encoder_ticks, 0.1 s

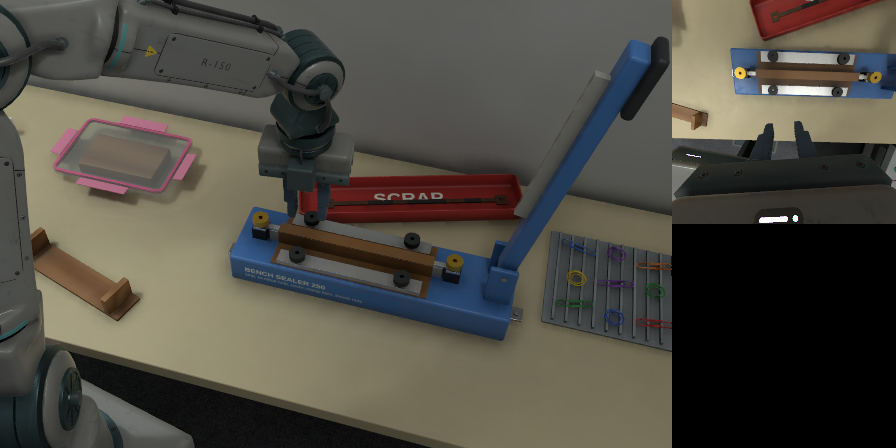R joints -28 14 -55 113 14 59 129, 452 -139 221, 1 0 -100, 31 -95 0, 29. Torso joints 497. Base. Camera -138 -466 951, 60 29 -75, 45 -89 2
1726,2210,1423,3333,2206,2720,3513,29,497,0,0,2048

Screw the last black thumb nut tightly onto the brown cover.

done
